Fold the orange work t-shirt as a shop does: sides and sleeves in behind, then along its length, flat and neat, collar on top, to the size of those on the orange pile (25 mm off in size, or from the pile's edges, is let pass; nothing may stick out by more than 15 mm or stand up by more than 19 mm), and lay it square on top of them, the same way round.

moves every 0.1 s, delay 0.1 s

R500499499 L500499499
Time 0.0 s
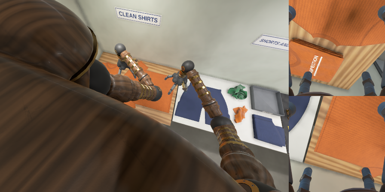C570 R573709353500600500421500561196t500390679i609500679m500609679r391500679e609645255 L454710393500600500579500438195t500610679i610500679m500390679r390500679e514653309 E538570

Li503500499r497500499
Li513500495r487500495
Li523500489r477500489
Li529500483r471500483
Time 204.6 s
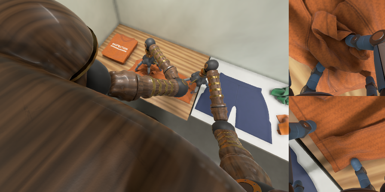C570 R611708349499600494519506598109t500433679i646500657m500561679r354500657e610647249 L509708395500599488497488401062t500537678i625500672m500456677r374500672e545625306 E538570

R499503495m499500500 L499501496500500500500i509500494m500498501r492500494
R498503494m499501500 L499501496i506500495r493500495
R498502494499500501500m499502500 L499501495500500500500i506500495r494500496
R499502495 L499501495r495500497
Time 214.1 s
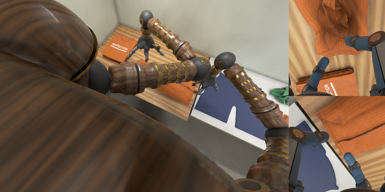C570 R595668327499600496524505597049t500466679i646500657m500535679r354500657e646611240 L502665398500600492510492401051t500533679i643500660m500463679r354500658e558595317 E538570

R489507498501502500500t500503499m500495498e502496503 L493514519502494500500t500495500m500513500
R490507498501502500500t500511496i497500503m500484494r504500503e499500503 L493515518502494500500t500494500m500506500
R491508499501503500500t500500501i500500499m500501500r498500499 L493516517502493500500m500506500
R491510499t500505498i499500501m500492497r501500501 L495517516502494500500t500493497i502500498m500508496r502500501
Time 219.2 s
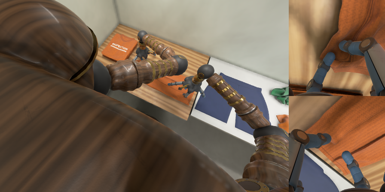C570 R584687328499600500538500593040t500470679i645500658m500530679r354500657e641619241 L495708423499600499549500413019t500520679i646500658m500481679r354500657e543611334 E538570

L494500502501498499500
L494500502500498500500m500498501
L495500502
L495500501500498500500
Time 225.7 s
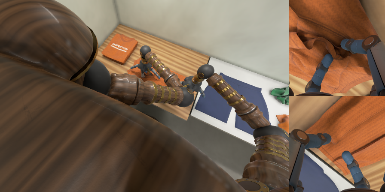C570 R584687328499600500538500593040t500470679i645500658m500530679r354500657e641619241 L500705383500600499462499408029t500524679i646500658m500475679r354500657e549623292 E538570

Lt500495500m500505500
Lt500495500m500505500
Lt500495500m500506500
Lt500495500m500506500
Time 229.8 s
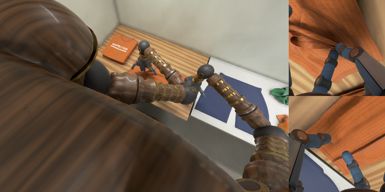C570 R584687328499600500538500593040t500470679i645500658m500530679r354500657e641619241 L497695383500600500472500404000t500510682i615500677m500493683r384500677e552619294 E538570

L498495500
L498497500500499500500
hold
hold
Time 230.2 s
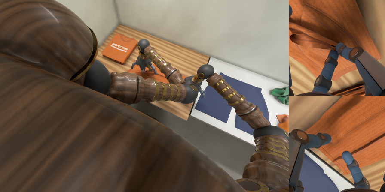C570 R584687328499600500538500593040t500470679i645500658m500530679r354500657e641619241 L497693383499600500473500404000t500510682i615500677m500493683r384500677e552618295 E538570

hold
L499500499
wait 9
L499501499501499499500
L498502497503499498500
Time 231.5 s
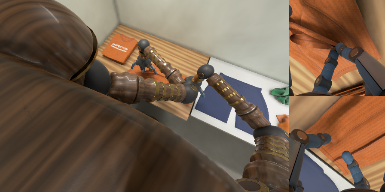C570 R584687328499600500538500593040t500470679i645500658m500530679r354500657e641619241 L497693383500600500473500404000t500510682i615500677m500493683r384500677e552618295 E538570

L498503496505499498500
L498504496506499498500e502500488
L498506495507498498500
L498506495508498498500
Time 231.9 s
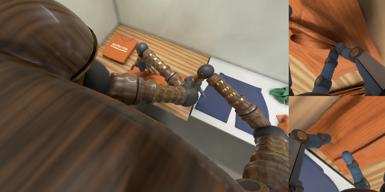C570 R584687328499600500538500593040t500470679i645500658m500530679r354500657e641619241 L497695382503600508475508403000t500510682i615500677m500493683r384500677e552618291 E538570

L498506494509498497500
L497507494509498497500
L497508494509498498500
L498509495509498498500
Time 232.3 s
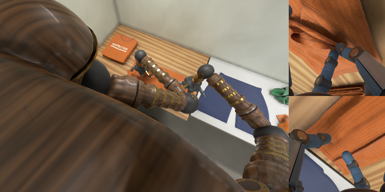C570 R584687328499600500538500593040t500470679i645500658m500530679r354500657e641619242 L496698380506598521479522405000t500510682i615500677m499493683r384500677e552619283 E538570

L498509495509498498500
L498509495508498498500
L498508496508498498500
L499507497508498499500t500469479
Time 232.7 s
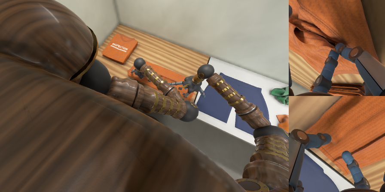C570 R584687328499600500538500593040t500470679i645500658m500530679r354500657e641619242 L496702379508594533483534408000t500509682i615500677m499493683r384500677e550621273 E538570

L499506497506499499500
L499506497505499499500
L499505498505499499500
L499504498504499499500
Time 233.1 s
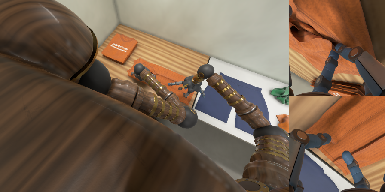C570 R584687328499600500538500593040t500470679i645500658m500530679r354500657e641619242 L496705378509590542486543411000t500509682i615500677m499493682r384500677e548622265 E538570

hold
hold
hold
hold
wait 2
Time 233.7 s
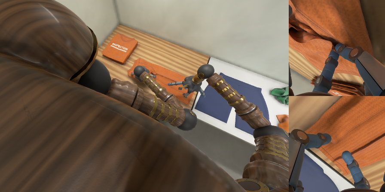C570 R584687328499600500538500593040t500470679i645500658m500530679r354500657e642619242 L496705378509589544486545412000t500509682i615500677m499493682r384500677e547623263 E538570

hold
Lt500470479i501500500m501542470
Lt500483487i508500496m501526483r492500496
Lt500505495i519500489m501498494r481500489
Lt500522498i524500485m502476498r478500486
Lt500524500i517500489m502470498r484500489
Lt500521500i512500491m501473499r488500491
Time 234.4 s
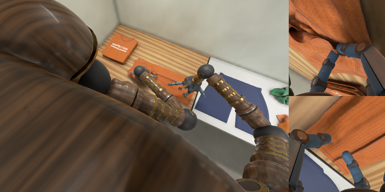C570 R584687328499600500538500593040t500470679i645500658m500530679r354500657e641619242 L496705378509589544486545412007t500517678i633500668m499489678r368500668e547623263 E538570

Lt500509500i507500494m500488500
Lt500505500r494500496
Lt500504501
hold
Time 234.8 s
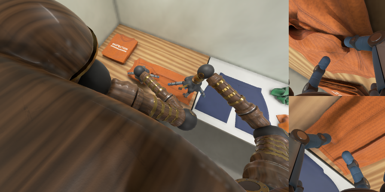C570 R584687328499600500538500593040t500470679i645500658m500530679r354500657e641619242 L496705378509589545486545412050t500534678i645500658m500465679r356500659e547623263 E538570

Lt500504502
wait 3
Lt500503502
hold
hold
Lt500504502
hold
hold
L498497499499500500500
L498492498498500500500
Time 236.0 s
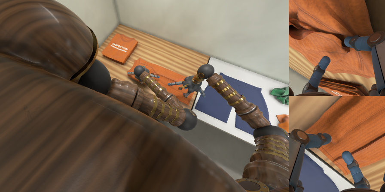C570 R584687328499600500538500593040t500470679i645500658m500530679r354500657e641619242 L496705378509589544486545412050t500534679i646500658m500465679r354500658e548623263 E538570

L497488497496500501500
L497484497495500501500t500501500
L499481498494499500500t500498499
L500480498493498500500t500497499
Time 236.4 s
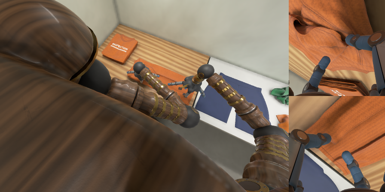C570 R584687328499600500538500593040t500470679i645500658m500530679r354500657e642619242 L495699377508592538486539409054t500538680i646500658m500465679r354500658e550620266 E538570

L502479499491498501500e514481523
L506480500489497501500
L509481502488496500500
L510481503489496500500
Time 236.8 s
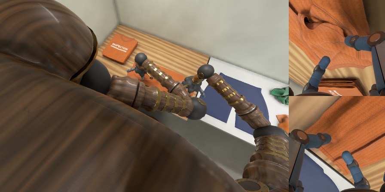C570 R584687328499600500538500593040t500470679i645500658m500530679r354500657e641619242 L498691376505597525490526404051t500535679i646500658m500465679r354500658e555613274 E538570

L509483503490496500500
L508485503491497500500
L508488503493498500500
L506491502495498500500
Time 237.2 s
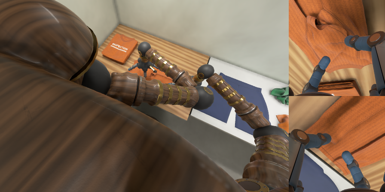C570 R584687328499600500538500593040t500470679i645500658m500530679r354500657e641619241 L502683377504599511495512401051t500535679i646500658m500465679r354500658e560604284 E538570

L502495501497499500500
hold
hold
hold
L502496500499499500500
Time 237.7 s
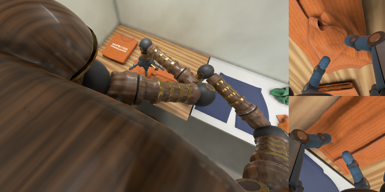C570 R584687328499600500538500593040t500470679i645500658m500530679r354500657e641619241 L503682377504600508496508400051t500535679i646500658m500465679r354500658e561601287 E538570

L506491501499497500500
L509486502498496500500
L511482502498495501500
L513480503498494501500e507479502
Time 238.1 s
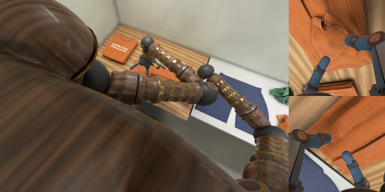C570 R584687328499600500538500593040t500470679i645500658m500530679r354500657e641619241 L506678377503600506499506400051t500535679i646500658m500465679r354500658e562598288 E538570

L514479502497494501500
L513479503497495501500
L511482503497495501500
L509486502498496501500
